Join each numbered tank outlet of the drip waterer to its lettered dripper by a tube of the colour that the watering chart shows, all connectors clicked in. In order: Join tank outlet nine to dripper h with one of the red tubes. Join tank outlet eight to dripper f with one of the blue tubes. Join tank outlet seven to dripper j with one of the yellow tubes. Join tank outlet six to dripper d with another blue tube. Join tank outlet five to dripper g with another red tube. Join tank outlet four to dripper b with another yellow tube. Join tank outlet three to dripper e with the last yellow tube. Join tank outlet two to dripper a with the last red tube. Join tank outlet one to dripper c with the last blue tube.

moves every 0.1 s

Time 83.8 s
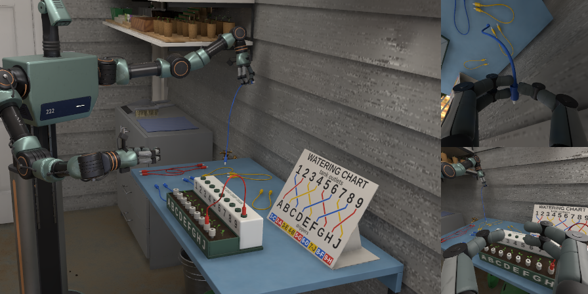C517 R449640672572499570569494428028t500477630i512522631m488522631e346656681 L535616864525596486549500587006t500513628i512491630m488489630e453594845

hold
hold
hold
hold
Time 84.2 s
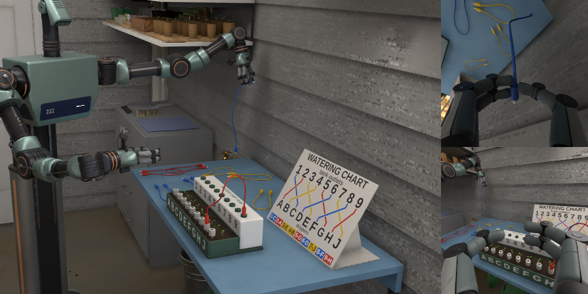C517 R449640672572499570569494428028t500477630i512522631m488522631e346656681 L535616864525596486549500587006t500513628i512491630m488489630e453594845

hold
hold
hold
hold
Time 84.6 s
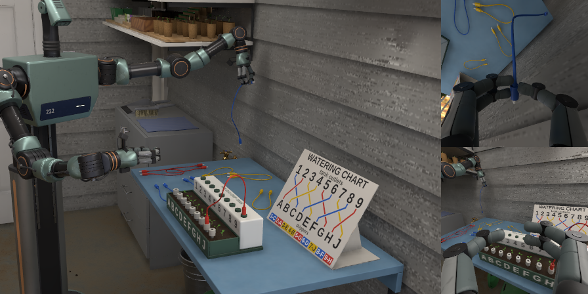C517 R449640672572499570569494428028t500477630i512522631m488522631e346656681 L535616864525596486549500587006t500513628i512491630m488489630e453594845

hold
hold
hold
hold
